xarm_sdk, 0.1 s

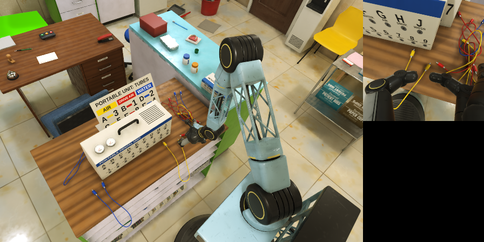R 586 -165 126, 56 9 -83, 15 -99 -1, 24, tips 0 -25 158, 30 125 156, 0 23 160, -30 123 159. Base. Camera 147 449 1303, 36 -47 -80, -70 -71 9
arm.set_servo_cartesian([586.5, -165.1, 126.0, -179.6, -34.2, 8.1])
arm.set_gripper_position(134)
arm.move_thumb(0.0, -24.6, 158.0)
arm.move_index(30.3, 124.8, 156.5)
arm.move_middle(0.0, 22.8, 160.0)
arm.move_ring(-30.3, 122.6, 158.9)
base.move(0.0, 0.0, 0.0)

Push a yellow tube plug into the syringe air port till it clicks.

arm.set_servo_cartesian([585.1, -165.3, 96.3, -185.6, -40.3, 7.2])
arm.set_gripper_position(130)
arm.move_thumb(0.0, -23.8, 158.2)
arm.move_middle(0.0, 22.8, 160.1)
arm.move_ring(-30.3, 125.3, 156.3)
base.move(-0.2, 0.0, 0.0)
